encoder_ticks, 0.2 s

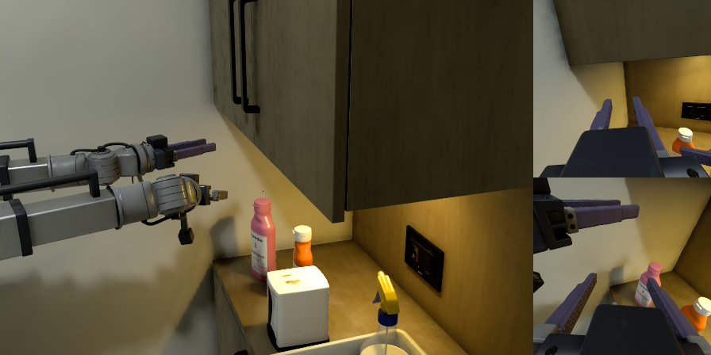R joints -14 96 123 64 -54 -74, 745 180 275, 39 85 -35, 91 -42 0, 80. L joints 2 39 55 -91 -17 91, 770 260 360, 95 32 0, 32 -95 0, 32. Torso joints 660. Camera 539 -1026 744, 26 90 -34, 96 -28 -2
1891,96,123,2779,1431,1201,80,2065,39,55,1013,1850,3083,32,660

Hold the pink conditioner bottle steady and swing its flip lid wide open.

1891,96,123,2780,1431,1200,80,2066,39,55,1012,1851,3084,32,632
